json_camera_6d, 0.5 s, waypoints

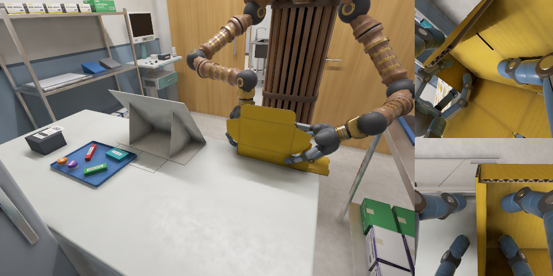R 168 15 960, 4 86 51, 31 48 -82, 66, tips 0 -43 179, 42 0 179, 1 42 179, -42 0 178. L 351 46 869, -72 34 60, 55 81 20, 114, tips 0 37 179, 80 6 181, 0 -97 179, -80 2 178. Base. Camera 549, -4 -86 -52
{"right": {"position": [0.168, 0.015, 0.960], "rotation": [0.949, -0.194, 0.247, 0.312, 0.479, -0.821], "gripper": 0.066, "thumb": [0.000, -0.043, 0.179], "index": [0.042, 0.000, 0.179], "middle": [0.001, 0.042, 0.179], "ring": [-0.042, 0.000, 0.178]}, "left": {"position": [0.351, 0.046, 0.869], "rotation": [0.422, -0.478, 0.770, 0.549, 0.811, 0.203], "gripper": 0.114, "thumb": [0.000, 0.037, 0.179], "index": [0.080, 0.006, 0.181], "middle": [0.000, -0.097, 0.179], "ring": [-0.080, 0.002, 0.178]}, "base": [0.000, 0.000, 0.000]}

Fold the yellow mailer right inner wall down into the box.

{"right": {"position": [0.169, 0.013, 0.958], "rotation": [0.949, -0.195, 0.248, 0.312, 0.480, -0.820], "gripper": 0.066, "thumb": [0.000, -0.043, 0.179], "index": [0.042, 0.000, 0.179], "middle": [0.000, 0.043, 0.179], "ring": [-0.042, 0.000, 0.179]}, "left": {"position": [0.351, 0.054, 0.873], "rotation": [0.423, -0.485, 0.766, 0.516, 0.823, 0.237], "gripper": 0.126, "thumb": [0.000, 0.049, 0.181], "index": [0.075, 0.004, 0.182], "middle": [0.000, -0.097, 0.179], "ring": [-0.071, 0.003, 0.179]}, "base": [0.000, 0.000, 0.000]}
